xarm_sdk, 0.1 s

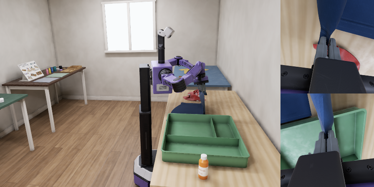R 371 -287 273, 20 -4 -98, 96 -18 20, 6. L 451 140 153, 20 -3 -98, -96 19 -20, 7. Base. Camera -134 -2077 831, -1 95 -30, 100 0 -4
right.set_servo_cartesian([371.3, -286.6, 273.3, 168.4, 0.3, 79.1])
right.set_gripper_position(56)
left.set_servo_cartesian([451.4, 140.5, 153.4, -168.4, 0.2, -100.9])
left.set_gripper_position(61)
base.move(0.0, 0.0, 0.0)

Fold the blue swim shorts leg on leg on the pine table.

right.set_servo_cartesian([379.8, -284.9, 273.1, 168.3, 0.3, 79.1])
right.set_gripper_position(63)
left.set_servo_cartesian([458.5, 142.1, 154.3, -168.4, 0.3, -100.9])
left.set_gripper_position(56)
base.move(-5.2, 0.0, -0.2)
